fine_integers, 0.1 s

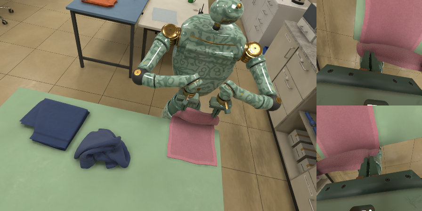R 370 -75 933, 0 -1 -100, 0 -100 1, 5. L 368 110 932, 0 1 -100, -1 -100 -1, 4. Base. Camera 1144 -220 1756, -68 0 -74, -15 98 14
36962,-7506,93279,31333,65,-44,465,36803,11015,93157,-31351,196,-12,386,0,0,0

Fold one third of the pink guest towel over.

36898,-7514,93306,31331,66,-33,590,36737,11013,93181,-31348,196,-22,0,1477,-3,3
